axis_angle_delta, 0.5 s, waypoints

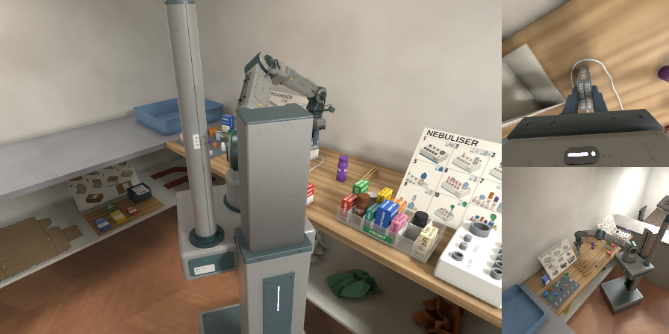R 519 -422 897, 0 -1 -100, -98 -19 0, 23. Base. Camera -677 177 1450, 86 -21 -46, -25 -97 -2

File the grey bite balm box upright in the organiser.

position: -0.2 0.0 2.5; gripper: 1.8
base: 0.0 0.0 0.0
